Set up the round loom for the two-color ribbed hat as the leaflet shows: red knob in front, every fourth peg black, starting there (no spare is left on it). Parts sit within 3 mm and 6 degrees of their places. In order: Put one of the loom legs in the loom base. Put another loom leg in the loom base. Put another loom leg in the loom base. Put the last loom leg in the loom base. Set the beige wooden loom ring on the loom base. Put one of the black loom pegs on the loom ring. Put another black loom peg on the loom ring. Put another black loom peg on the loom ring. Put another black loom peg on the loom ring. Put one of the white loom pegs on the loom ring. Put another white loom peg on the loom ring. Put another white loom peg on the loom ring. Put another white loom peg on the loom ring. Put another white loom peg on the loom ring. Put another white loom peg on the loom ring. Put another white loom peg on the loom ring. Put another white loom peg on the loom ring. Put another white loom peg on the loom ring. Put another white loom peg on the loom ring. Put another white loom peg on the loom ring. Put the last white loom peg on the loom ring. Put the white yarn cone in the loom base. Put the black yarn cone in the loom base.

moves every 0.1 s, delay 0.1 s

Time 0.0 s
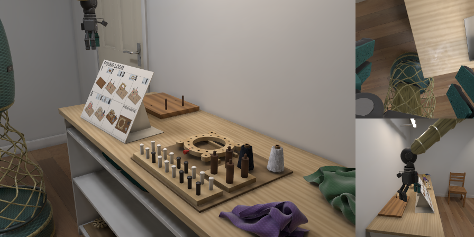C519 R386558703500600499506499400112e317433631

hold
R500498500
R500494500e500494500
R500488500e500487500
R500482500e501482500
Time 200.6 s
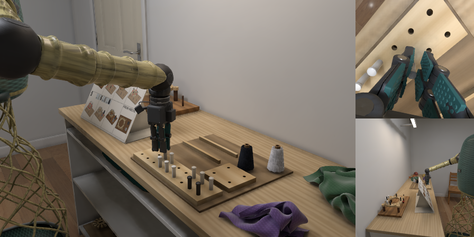C519 R485614508500600500544500590013e419521413

R500493501
R500487501
R499479500
R499472500
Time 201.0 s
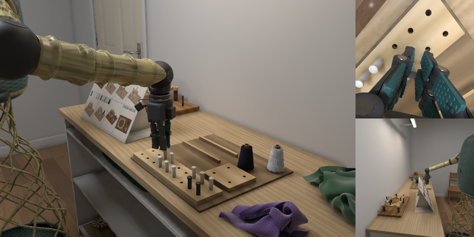C519 R485611508500600500544500590013e418522412

R499461501
R500452501e492509497
R501447503
R502448507
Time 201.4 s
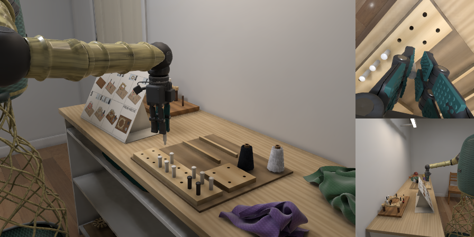C519 R485594508500600501544499590013e413526411

R505454518499499501500
R508463531500498500500
R511478543500496500500
R512493550500496500500
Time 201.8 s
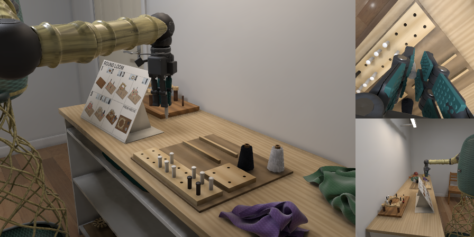C519 R487574515500600500542500591013e421520414

R511499553500496500500
R508500553501496500500
R504501553501496500500
R502501554501496500500
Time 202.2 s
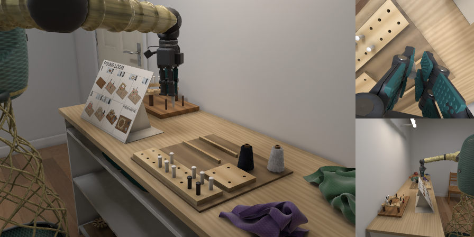C519 R492573537500600499536501593013e442499429

R500501554501495500500
R499501554501495499500
R496501554501496499500
R495501553501496500500e526479549
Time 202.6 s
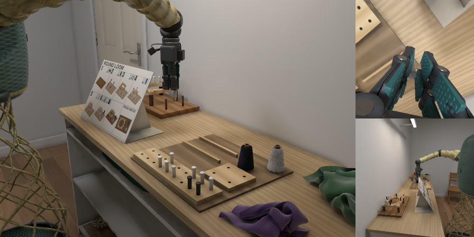C519 R493574561500600499530501595013e459482450

R493501553501495500500e524485551
R492501554501495500500e521486550
R492501554501496500500e519488552
R491501553501496500500e516489552
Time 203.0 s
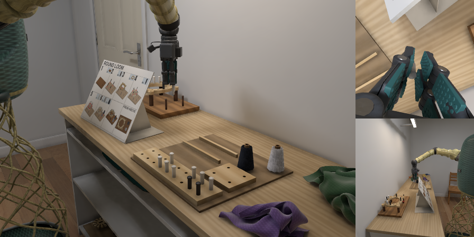C519 R490574584500600499523501597013e470474473

R489502553501495500500e514492552
R489501553501495500500e512495552
R489501553501496500500e510496552
R489501553501496499500e508498552
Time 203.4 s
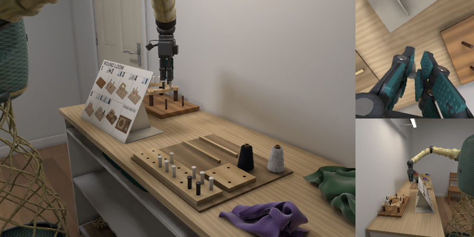C519 R486575607499600499516501599013e477470497

R488502552501495499500e505498552
R487502552501495500500e503500551
R485501552501496500500e501501551
R485501552501496500500e499501550
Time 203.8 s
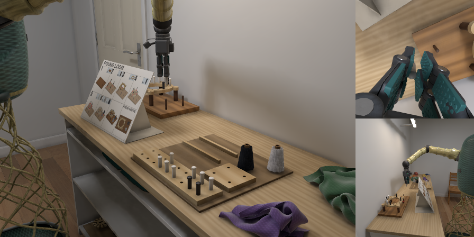C519 R482576630500600500510500600013e480469520

R483502551501495500500e498504549
R482501550501495499500e496505547
R480501549500496499500e494505547
R479501549500496500500e492506547
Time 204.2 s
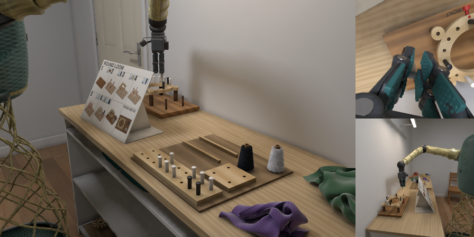C519 R475576652500600500503500600013e479470542

R477502548501496500500e490505546
R475502547501496500500e488505544
R473500546501495500500e487506543
R472501544501495499500e485506544
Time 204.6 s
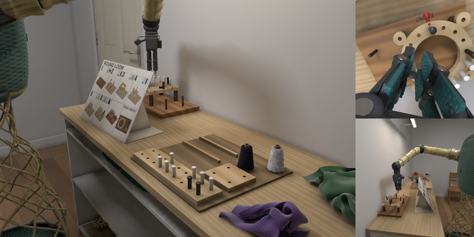C519 R465577674499600500497500600013e475472563

R470502543501496499500e484506541
R471503539500497500500e484508537
R478507528500498500500
R487510516501498500500
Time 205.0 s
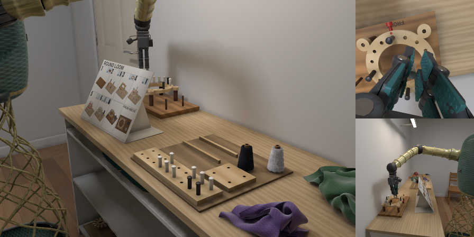C519 R452578692500600499490501600013e468476582

R495506506
hold
R500499500
hold
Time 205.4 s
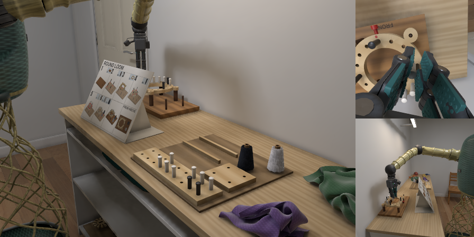C519 R449581697500600500489500599013e466477586

hold
R499500500e493484505
Re484468513
Re479463516
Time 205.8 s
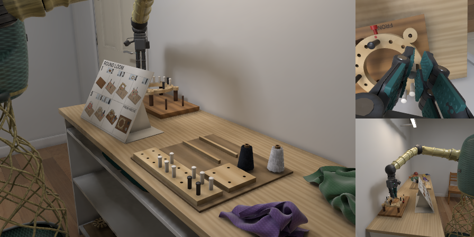C519 R449581697500600500489500599013e465475587

Re477465516
Re475467517
Re474469517
Re473472517
